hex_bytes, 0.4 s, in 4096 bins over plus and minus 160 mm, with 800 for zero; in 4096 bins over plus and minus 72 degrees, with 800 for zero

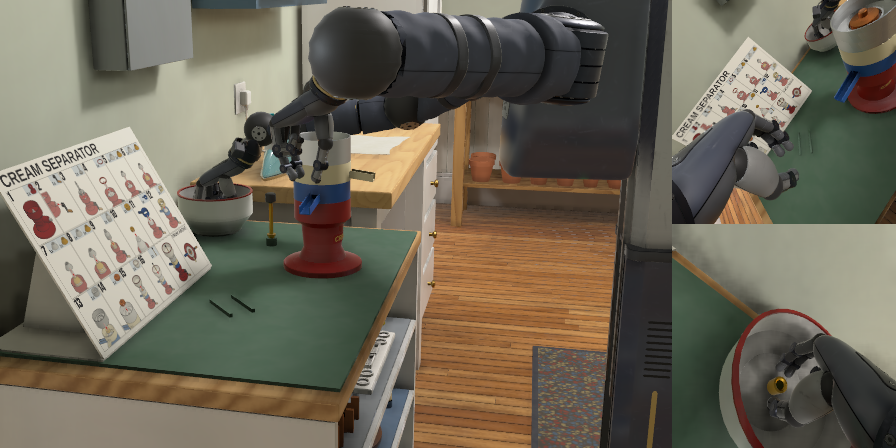R -263 481 1755, 0 100 0, -98 0 21, 35, tips 15 22 124, 24 72 126, 7 72 125, -10 41 65, -21 39 59. L -46 269 1241, 0 100 0, 79 0 -61, 23, tips 15 -28 124, 24 -66 125, 7 -66 125, -10 -40 66, -21 -38 59. Base. Camera 517, 0 27 96, 100 0 0

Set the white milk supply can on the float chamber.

8017FE812800800800BA580083B8018047A47FE8007C17FF800800800800800800800800800800800800C1E800800800800800800800800800800800800800800800800800800
